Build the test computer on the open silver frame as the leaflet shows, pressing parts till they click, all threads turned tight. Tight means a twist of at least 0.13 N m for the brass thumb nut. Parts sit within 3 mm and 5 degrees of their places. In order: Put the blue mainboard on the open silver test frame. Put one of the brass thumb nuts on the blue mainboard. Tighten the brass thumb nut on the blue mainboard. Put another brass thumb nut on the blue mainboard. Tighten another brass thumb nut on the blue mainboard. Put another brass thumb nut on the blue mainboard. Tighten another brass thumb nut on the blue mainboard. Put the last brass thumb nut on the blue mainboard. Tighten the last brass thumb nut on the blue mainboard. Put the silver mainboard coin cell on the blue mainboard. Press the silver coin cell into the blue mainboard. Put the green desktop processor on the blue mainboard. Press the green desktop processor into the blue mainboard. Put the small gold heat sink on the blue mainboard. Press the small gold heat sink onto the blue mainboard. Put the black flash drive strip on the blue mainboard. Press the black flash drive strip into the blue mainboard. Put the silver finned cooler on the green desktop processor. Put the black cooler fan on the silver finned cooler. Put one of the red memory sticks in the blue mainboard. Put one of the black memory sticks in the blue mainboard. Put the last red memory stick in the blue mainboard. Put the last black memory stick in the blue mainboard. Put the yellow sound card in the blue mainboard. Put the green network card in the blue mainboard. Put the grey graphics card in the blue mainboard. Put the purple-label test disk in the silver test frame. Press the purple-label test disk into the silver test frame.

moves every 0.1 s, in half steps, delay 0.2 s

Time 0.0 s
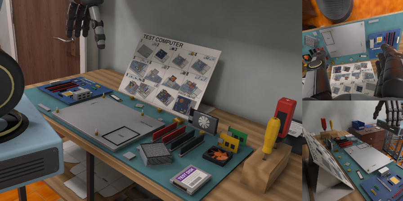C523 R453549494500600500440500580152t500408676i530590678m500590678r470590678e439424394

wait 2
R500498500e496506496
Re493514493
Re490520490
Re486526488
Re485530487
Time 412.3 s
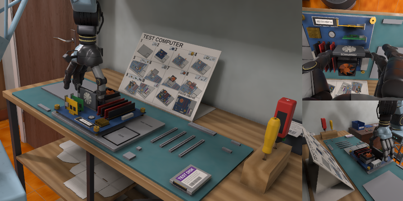C523 R451600502500600499424501565110t500431676i530594676m500565678r470594676e451461410

R500510497
R500512497
R501514499
R501514499
R500514500
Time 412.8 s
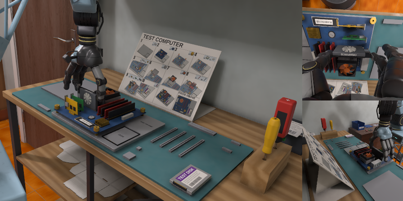C523 R451601501500600500424501565110t500431676i530594676m500565678r470594676e451461410

R499512499
hold
R501510499
R501508499
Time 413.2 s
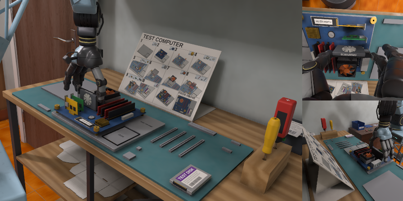C523 R451602501500600500424500565110t500431676i530594676m500565678r470594676e451461410

R501504499
R500500500
R500496500
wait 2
R501498499t500526500m500461496
Rt500509501m500487501
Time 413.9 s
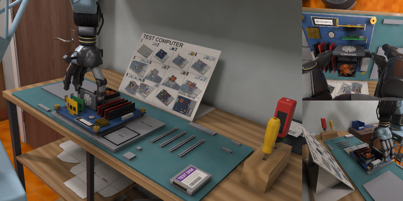C523 R451601501500600499424501565111t500431676i530594676m500565678r470594676e451461410

Rt500499500m500500501
Rm500500501
Rt500499500m500499500
Rt500499500m500499500
Rt500497501i500504498m500502500r500504498
R501498499t500495501m500504500
Rt500497501m500504500
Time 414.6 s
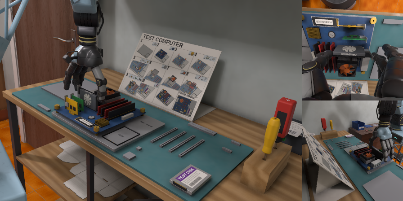C523 R451601501500600500424500565116t500428676i530594676m500568678r470594676e451461410

Rt500499500i500505498r500505498
Ri500515492m500503500r500514492
Rt500500499i500519489r500518489
Ri500515490r500516489
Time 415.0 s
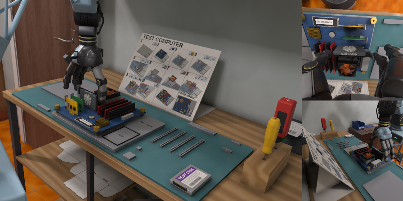C523 R451601501500600499424501565123t500425676i530600673m500571679r470600674e451461410

R500496500t500494500i500515489m500499500r500516488
R500484500t500498500m500497499
R500470500t500503500
R500458497500502500500t500509500m500496500
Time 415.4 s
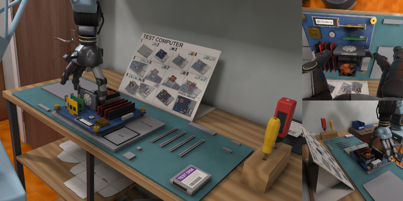C523 R451600501500600499424501565127t500422676i530621660m500572679r470621660e451461410

R503452494499506501500t500505500m500496500
R512460486500518500500t500503500m500497500
R523476478500532500500t500502500
R533494468500548500500t500503500
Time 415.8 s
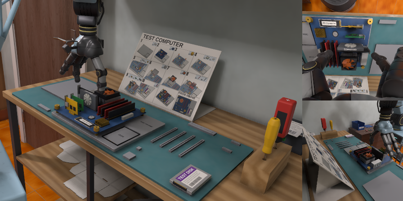C523 R451591500500600499426500567117t500428676i530625657m500568678r470625657e448458405

R539506460499560501500t500500501m500497500
R544510453499566501500t500505501i500498502m500489501r500497502
R545512452500568500500t500502500i500500499m500500501r500499500
R545512452500568500500t500502499m500503500
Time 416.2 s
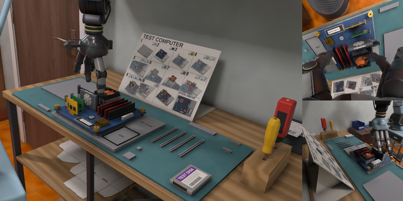C523 R459590493500600499457500590113t500429676i530625657m500565678r470625657e444455400

R545512455500566500500r500502498
R545512452500566500500i500503497
R545510452499568499500i500503497
R544510453497568500500i500503497
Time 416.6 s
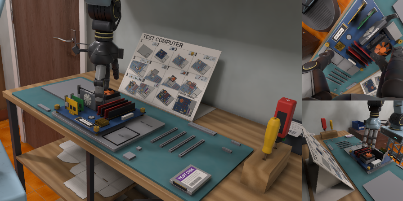C523 R468593483499600500507500600111t500432676i530620661m500566678r470624657e442453396

R545512455500568500500
R545512452500568500500i500503497
R545510452500566500500i500503497
R545512455499566499500i500503497
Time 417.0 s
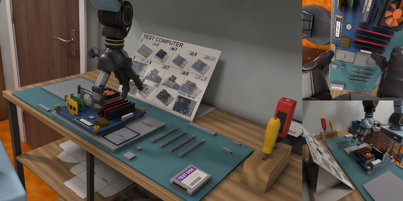C523 R478596472499600500556501583111t500432676i530618662m500567678r470625656e440452393

R544512453499568499500i500503497
R544510453500568500500i500504496
R545510452500566500500
R545512452500566500500i500506495
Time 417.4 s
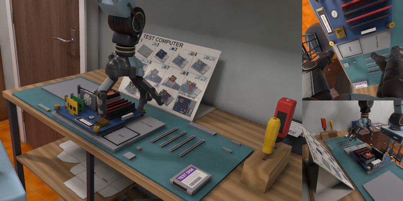C523 R488598462499600500590501544111t500432676i530616665m500567678r470625656e440452391

R545512452499568499500
R547512453499568499500e513502493
R545512455500568500500i500505496
R545512452500568500500i500505496
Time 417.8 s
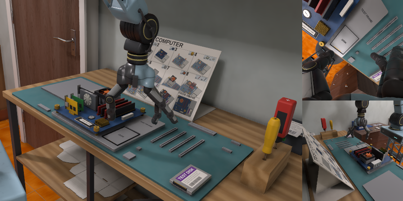C523 R497600452499600500600501494112t500432676i530618663m500567678r470625656e441452390

R544512453499566499500i500505496
R545512455499566499500i500504496
R547510453499568499500i500503497
R545510452500568500500
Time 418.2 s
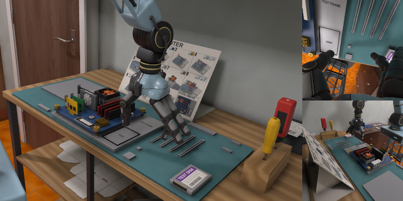C523 R507603442499600500584501446112t500432676i530622659m500567678r470625656e444452389

R544512453500568500500
R545512452499568499500
R545512452499566499500
R544510453499566499500
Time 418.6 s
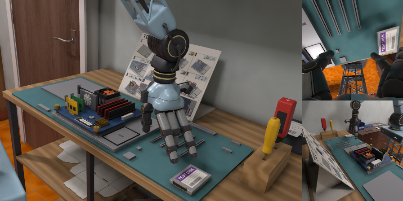C523 R517606431499600501546501411112t500432676i530624657m500567678r470625656e447453389

R547512453499568499500
R545512455500568500500
R544512453500566500500
R544510453499564499500
